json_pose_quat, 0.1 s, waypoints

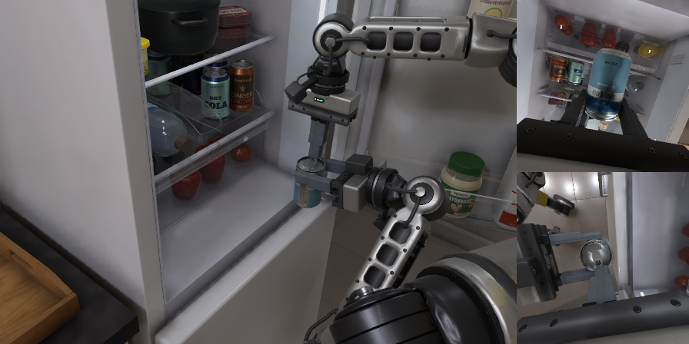R 479 62 87, -3 5 -100, 79 61 0, 0. L 458 79 60, 85 50 -18, -51 86 -1, 50. Camera -142 452 521, 76 -34 -56, -38 -92 5
{"right": {"position": [0.479, 0.062, 0.087], "rotation": [0.024, -0.443, -0.896, -0.014], "gripper": 0.000}, "left": {"position": [0.458, 0.079, 0.060], "rotation": [0.620, -0.208, 0.738, 0.166], "gripper": 0.050}}

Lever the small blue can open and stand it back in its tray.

{"right": {"position": [0.466, 0.075, 0.090], "rotation": [0.049, -0.436, -0.899, -0.022]}, "left": {"position": [0.463, 0.070, 0.061], "rotation": [0.624, -0.187, 0.742, 0.158], "gripper": 0.046}}
